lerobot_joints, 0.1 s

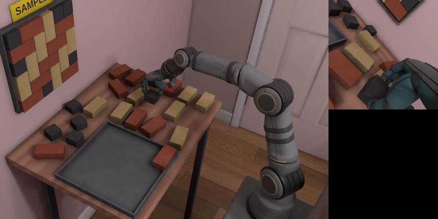R joints 30 19 19 82 6 44 -20, 577 -88 87, 0 0 -100, 100 6 0, 38, tips 13 14 104, 17 65 105, 3 65 105. Torso joints 358. Base. Camera 56 836 940, 34 -67 -66, -86 -50 7
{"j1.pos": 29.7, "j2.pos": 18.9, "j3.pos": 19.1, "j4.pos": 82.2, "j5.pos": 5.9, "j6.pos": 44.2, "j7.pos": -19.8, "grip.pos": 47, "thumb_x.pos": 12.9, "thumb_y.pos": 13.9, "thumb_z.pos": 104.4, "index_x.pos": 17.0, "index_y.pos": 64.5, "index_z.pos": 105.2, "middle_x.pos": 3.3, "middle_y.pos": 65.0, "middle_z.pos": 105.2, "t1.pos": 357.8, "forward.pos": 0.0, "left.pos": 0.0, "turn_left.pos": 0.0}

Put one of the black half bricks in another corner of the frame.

{"j1.pos": 18.5, "j2.pos": 21.2, "j3.pos": 17.5, "j4.pos": 77.5, "j5.pos": -2.7, "j6.pos": 45.2, "j7.pos": -5.8, "grip.pos": 29, "thumb_x.pos": 14.8, "thumb_y.pos": 39.2, "thumb_z.pos": 97.5, "index_x.pos": 16.8, "index_y.pos": 48.7, "index_z.pos": 101.5, "middle_x.pos": 3.6, "middle_y.pos": 55.4, "middle_z.pos": 102.5, "t1.pos": 357.8, "forward.pos": 0.0, "left.pos": 0.0, "turn_left.pos": 0.0}
